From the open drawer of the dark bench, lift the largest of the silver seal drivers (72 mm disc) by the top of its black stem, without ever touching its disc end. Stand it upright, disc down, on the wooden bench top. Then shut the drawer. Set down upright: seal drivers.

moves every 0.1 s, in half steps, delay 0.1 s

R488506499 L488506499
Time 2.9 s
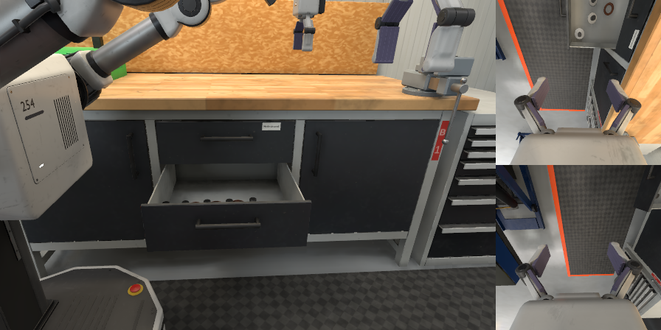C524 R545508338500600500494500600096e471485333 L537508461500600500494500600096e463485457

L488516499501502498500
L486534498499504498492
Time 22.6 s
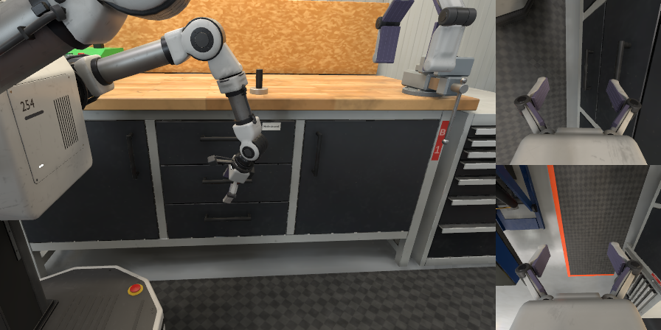C524 R545508337500600500494500600096e472487333 L484619469460584537495457590096e472504447

hold
hold
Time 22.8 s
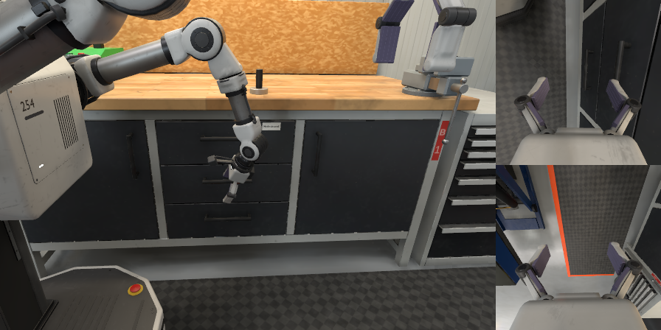C524 R545508337500600500494500600096e472487333 L484619469460584537495457590096e472504447

done
